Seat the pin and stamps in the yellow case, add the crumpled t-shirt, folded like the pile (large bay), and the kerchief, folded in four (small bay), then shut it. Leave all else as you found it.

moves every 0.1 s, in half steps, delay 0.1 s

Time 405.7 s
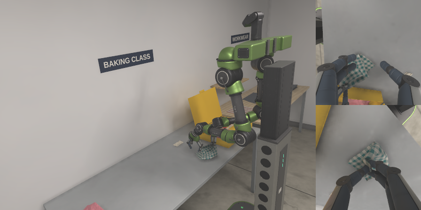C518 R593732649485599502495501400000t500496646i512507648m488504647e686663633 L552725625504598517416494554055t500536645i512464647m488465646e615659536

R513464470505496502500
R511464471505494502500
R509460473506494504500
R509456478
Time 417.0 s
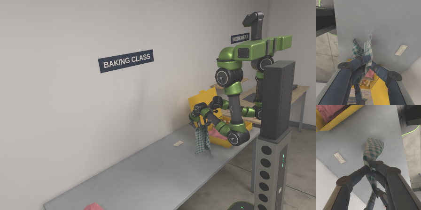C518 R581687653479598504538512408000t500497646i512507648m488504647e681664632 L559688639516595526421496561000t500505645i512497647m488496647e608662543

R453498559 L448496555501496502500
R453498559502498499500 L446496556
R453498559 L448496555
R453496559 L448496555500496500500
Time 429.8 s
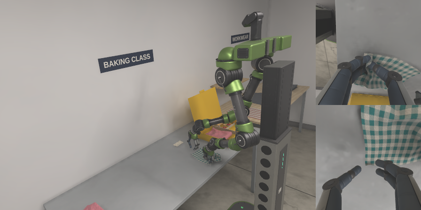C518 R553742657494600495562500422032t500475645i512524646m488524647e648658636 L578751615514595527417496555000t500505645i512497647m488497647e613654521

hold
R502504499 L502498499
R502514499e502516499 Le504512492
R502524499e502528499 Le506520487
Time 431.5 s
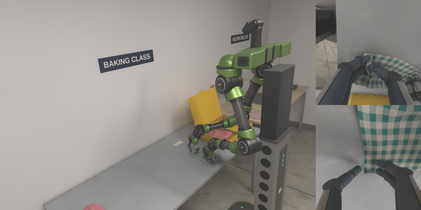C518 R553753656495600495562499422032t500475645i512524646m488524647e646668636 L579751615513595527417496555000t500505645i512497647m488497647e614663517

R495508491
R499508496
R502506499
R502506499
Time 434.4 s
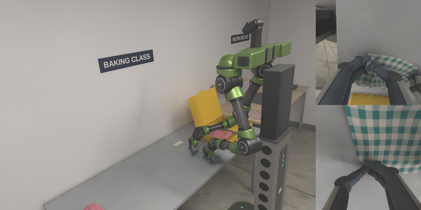C518 R552755653496600497562500422000t500495645i512501646m488504648e645667635 L579751615513595527417496555000t500505645i512497647m488497647e614663517

Ri500485491m500478488
hold
Rt500519489
Rm500483490
R502498499i500485492
R501492502 L504496499501500502500
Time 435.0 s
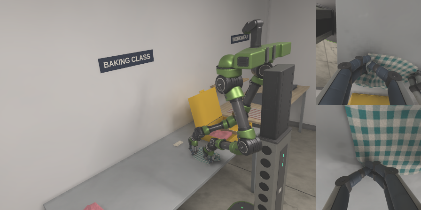C518 R552756653496600497562500422000t500499643i512500645m488500646e645667635 L579751615513595527417496555000t500505645i512497647m488497647e614663517

R500482506 L508490497499502503500
R499474509 L509484497499502504500
R500470511 L512482498499504504500
R500470511t500518489 L512482498498504505500
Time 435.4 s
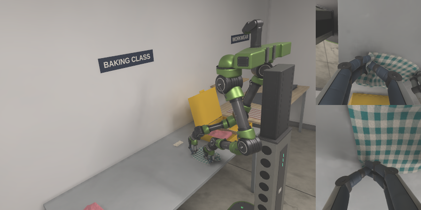C518 R552753654496600497562500422000t500499643i512500645m488500646e646667635 L579750615513596527417495556000t500505645i512497647m488497647e613662516

R500470511 L512482498498504505500
R503466514 L515478501
R509460520t500500501i500501500m500501499 L523472504
R517456524 L529464511
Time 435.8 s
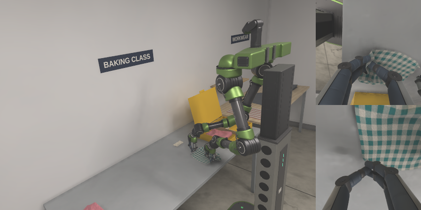C518 R552748656496600497562500422000t500499643i512500645m488500646e647668636 L581746615510596525418494558000t500505645i512497647m488497647e610661513

R522456526 L531460514
R523456528t500501499m500499498 L531458516
R520454527t500499500i500499500m500499499 L531460516
R525456529t500498500i500501500m500500499 L534462517
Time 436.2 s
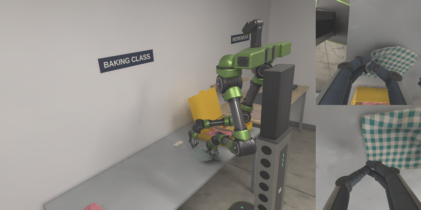C518 R555740661496600497562500422000t500497644i512503646m488504646e653670637 L586739617510596525419493558000t500505645i512497647m488497647e601661511

R532462531t500499500i500500499 L538464522
R539466531 L542466527
R543468531t500501500i500499500m500499500 L545468530
R543468531 L546468532
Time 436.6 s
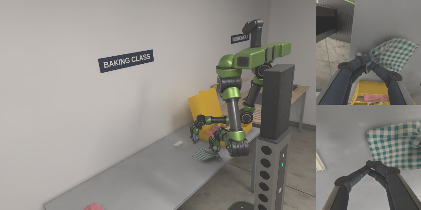C518 R560733667496600497562500422000t500497644i512504646m488504646e658671637 L592733621510596525419493558000t500505645i512497647m488497647e593662514

R544468533t500499500i500499500 L546466532
R544472533t500499500 L545472530
R544480533i500500499 L545480530
R543486531m500499499 L543488531
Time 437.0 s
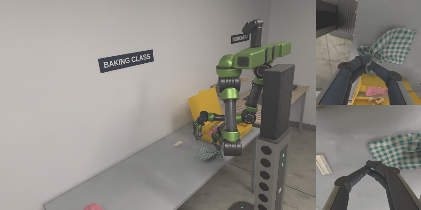C518 R567728672496600497562500422000t500496644i512503646m488504647e664673637 L600728627510596525419493558000t500505645i512497647m488497647e588665521

R543490531 L543490531
R545492530 L543492531
R545492530 L544492529
R537492525 L537492525
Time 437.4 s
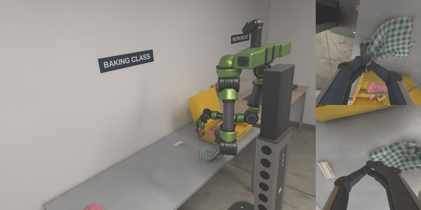C518 R575726678496600497562500422000t500497644i512504645m488504646e670673637 L607726633510596525419493558000t500505645i512497647m488497647e587668529

hold
L510498505
hold
Ri500500501
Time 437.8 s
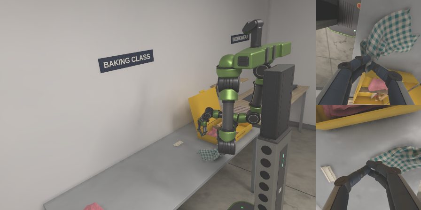C518 R578726681496600497562500422000t500497644i512504645m488504646e671674636 L611726635510596525419493558000t500505645i512497647m488497647e587669531

Rt500499500
hold
hold
hold
R505498502499502503500m500500499 L484482497
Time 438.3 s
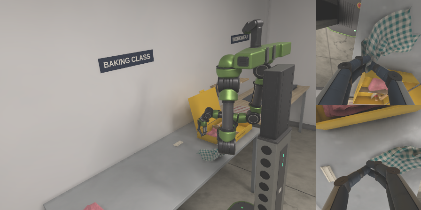C518 R578726681496600497562500422000t500496643i512504646m488503646e671674636 L611726635510596525419494558000t500505645i512497647m488497647e587669532

R510496503496504508500t500493501i500506501m500506501 L466466493501498502500
R513496506495506510500t500479503i500521502m500520502 L452452492
R515496505493506511500t500471502i500526501m500526501 L449450493503496503500
R513496506495508510500t500474501i500527500m500527500 L449450495
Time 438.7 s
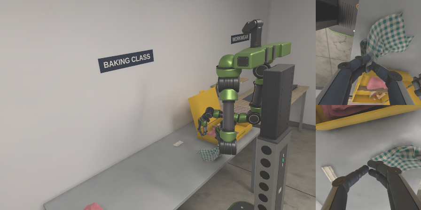C518 R579725681493600495561501421004t500489645i512510647m488510647e673674636 L606721635510596525418493557000t500505645i512497647m488497647e588669529

R513496506495508510500t500483499 L449450495503496503500
R513496506496508512500t500492499 L449450493
R513496506494508513500 L450450492503496503500
R513496506494506513500 L450450492
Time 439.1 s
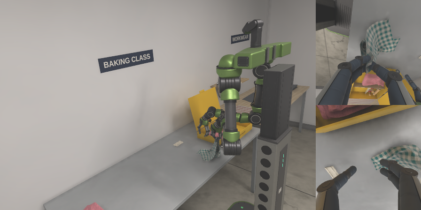C518 R581725683485599492556502417057t500462645i512536647m488536647e677674634 L596711634508596527417491555000t500505645i512497647m488497647e593667524

R513496506493506511500t500501500i500500499 L449450495503498503500
R513496506495506510500m500499499 L444454503503498503500
R513496506495508510500i500499500 L438458516501498504500
R513498506495508510500m500499500 L435460526501498504500
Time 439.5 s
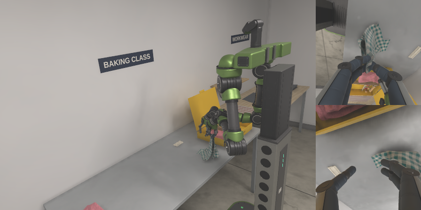C518 R583724684478597490553503415056t500463645i512536646m488536647e680674633 L586703634507595529416489554000t500505645i512497647m488497647e600667524

R513498506493508511500 L434462528501498504500
R511498507493508511500 L434462528502498506500
R511496507494508513500 L433462526
R512496504496506512500 L433462526500500506500
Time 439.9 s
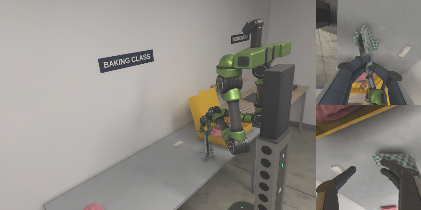C518 R585724685471595487549503413056t500463645i512536647m488535647e683674631 L574696639504595530416487553000t500505645i512497647m488497647e604670533

R514496503496506512500 L433462526
R512496504495506510500 L434462528499498504500
R511496507495508510500 L434462528501498504500
R513496506493508511500 L433462526501498504500
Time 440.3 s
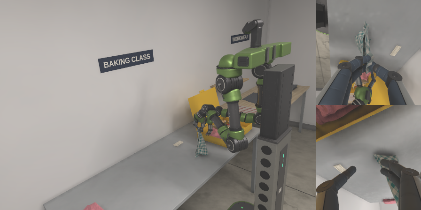C518 R586723686465593486545503411056t500463645i512536647m488535647e685674630 L563691643502595530416485553000t500505645i512497647m488497647e604672542

R513498506493508511500 L433462526502498506500
R513496506493508511500 L433462526
R512496504495506510500 L439464524
L457474516501500504500
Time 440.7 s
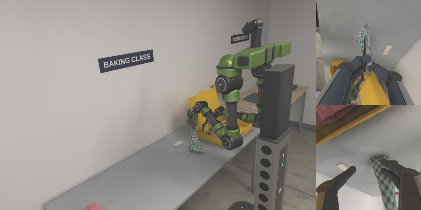C518 R588723687458589484540502408056t500463645i512536647m488535647e687674627 L550684649499595531416483552000t500505645i512497647m488497647e600674556

R504498501499502504500 L479486507
R502498499
hold
hold
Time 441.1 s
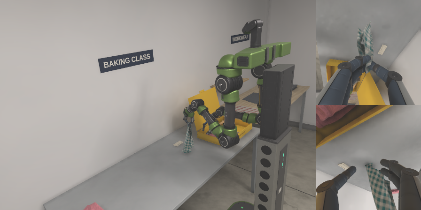C518 R589723688455588484539503408056t500463645i512536647m488535647e688674627 L546681651498595531416482552000t500505645i512497647m488497647e598674559

hold
hold
hold
R501496497 L501496497
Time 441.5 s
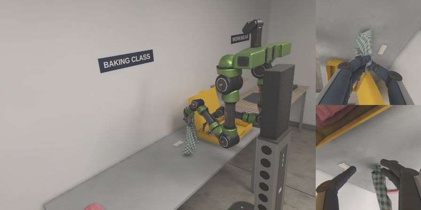C518 R589723688455588484539503408056t500463645i512536647m488535647e688674627 L546681650498595531416481552000t500505645i512497647m488497647e598674559

R501484497e500484500 L501482497e499484503
R501466497e500466500 L501464497e499466503
R502446499e498452501 L502446499e498452505
R502438499e498448501 L501438497e496448508
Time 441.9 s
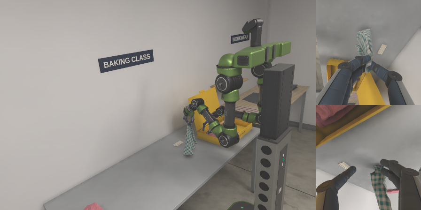C518 R589719688455588484539503408056t500463645i512536647m488535647e688669627 L546677650498595531416481552000t500505645i512497647m488497647e598670559

R502440499e498448501 L501440497e496448506
R501444497e498448501 L501446497e497448503
R501456497e498448501 L502456499e501448497
R501472497e498460501 L502472499e502460495
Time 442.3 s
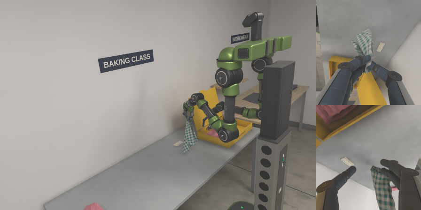C518 R589710688455588484539503408056t500463645i512536647m488535647e688663627 L546668650498595531416481552000t500505645i512497647m488497647e598663560

hold
L501498497
hold
hold
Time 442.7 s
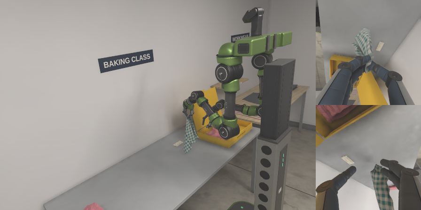C518 R589707687455588484539503408056t500463645i512536647m488535647e688657627 L546665650498595531416482552000t500505645i512497647m488497647e598658559

hold
hold
hold
hold
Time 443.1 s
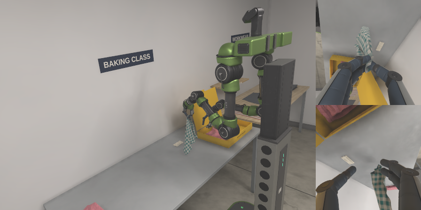C518 R589707688455588484539503408056t500463645i512536647m488535647e688658627 L545665650498595531416481552000t500505645i512497647m488497647e598658559

hold
hold
hold
hold
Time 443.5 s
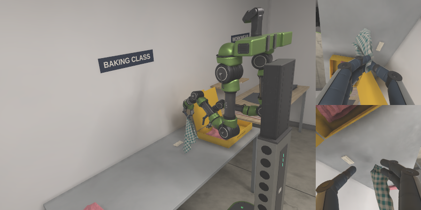C518 R589707687455588484539503408056t500463645i512536647m488535647e688658627 L546665650498595531416481552000t500505645i512497647m488497647e598658559

hold
hold
hold
hold
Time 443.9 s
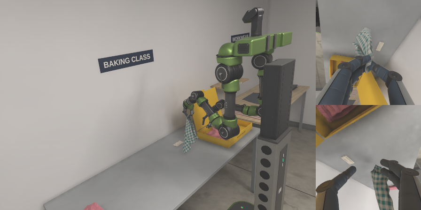C518 R589707688455588484539503408056t500463645i512536647m488535647e688658627 L545665650498595531416481552000t500505645i512497647m488497647e598658559

hold
hold
hold
hold
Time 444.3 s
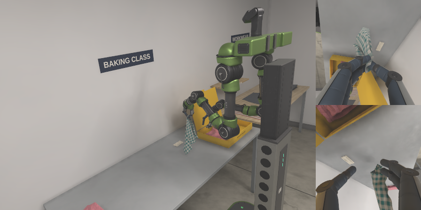C518 R589707688455588484539503408056t500463645i512536647m488535647e688658627 L545665650498595531416481552000t500505645i512497647m488497647e598658559

hold
hold
hold
hold
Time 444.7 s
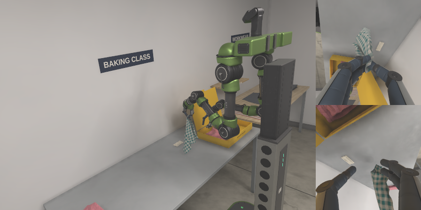C518 R589707688455588484539503408056t500463645i512536647m488535647e688658627 L546665650498595531416481552000t500505645i512497647m488497647e598658559

hold
hold
R501502478499514504500t500502501i500497500m500497500
R500506460499526509500t500505501i500495500m500495500
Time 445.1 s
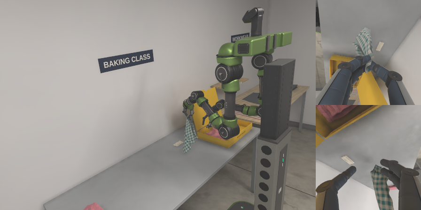C518 R589707687454588484537503407055t500463645i512535647m488535647e689657626 L545665651498595531416481552000t500505645i512497647m488497647e598658559

R500508442498534513500t500505500
R501508438499536515500t500504499i500497499
R499508439499536515500t500509498i500492499m500493499
R497508439499538515500t500501500i500499500m500499500
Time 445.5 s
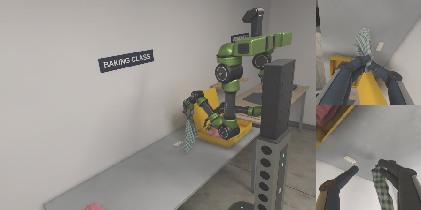C518 R589708677446584495517505401043t500470645i512530646m488530647e698656624 L546665650498595531416481552000t500505645i512497647m488497647e598658559

R498508441499538515500
R498508441497538516500
R498508441497538516500
R495508440499538515500t500499500i500501500m500501500
